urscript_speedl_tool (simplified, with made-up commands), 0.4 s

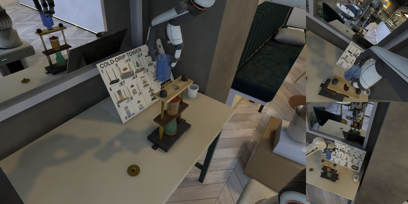R 43 314 617, -1 100 1, -70 -1 71, 52, tips 21 30 176, 34 103 178, 9 104 178, -14 61 80, -31 60 72. Base. Camera 689, 1 64 77, 100 -2 0

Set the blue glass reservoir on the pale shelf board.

speedl(in_tool([-0.052, -0.090, 0.025, 0.00, 0.00, 0.00]), a=5)
rq_move(186)
set_thumb([0.000, 0.000, 0.000])
set_index([0.000, 0.000, 0.000])
set_middle([0.000, 0.000, 0.000])
set_ring([0.000, 0.000, 0.000])
set_little([0.000, 0.000, 0.000])
set_base([0.000, 0.000, 0.000])
